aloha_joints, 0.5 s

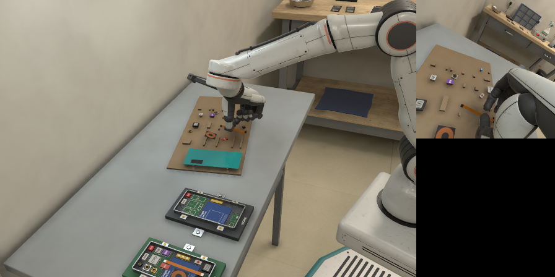R joints -28 16 99 -65 92 96, 590 123 24, 10 2 -99, 16 -99 0, 0, tips 25 52 154, 26 83 157, 9 62 106, -14 57 94, -31 55 84. Torso joints 345. Base. Camera -74 927 706, 58 -58 -57, -74 -67 -5
[-0.490, 0.273, 1.724, -1.136, 1.608, 1.677, 0.00, 0.025, 0.052, 0.154, 0.026, 0.083, 0.157, 0.009, 0.062, 0.106, -0.014, 0.057, 0.094, -0.031, 0.055, 0.084, 0.345, 0.000, 0.000, 0.000]

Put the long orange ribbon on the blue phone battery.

[-0.477, 0.329, 1.695, -1.136, 1.593, 1.690, 0.00, 0.025, 0.052, 0.154, 0.026, 0.082, 0.156, 0.009, 0.062, 0.106, -0.014, 0.057, 0.093, -0.030, 0.056, 0.084, 0.345, 0.000, 0.000, 0.000]
